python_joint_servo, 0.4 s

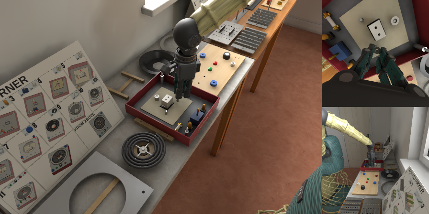R joints 142 33 34 119 -57 -56 10, 636 -171 62, 0 0 -100, 70 -71 0, 17. Torso joints 465. Camera 355 396 664, 37 -57 -74, -83 -56 1
arm.servo_j([2.474, 0.568, 0.593, 2.073, -1.001, -0.972, 0.169])
arm.gripper.move(0.017)
torso.move(0.465)

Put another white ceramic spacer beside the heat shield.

arm.servo_j([2.453, 0.566, 0.582, 2.083, -1.029, -0.946, 0.186])
arm.gripper.move(0.010)
torso.move(0.464)
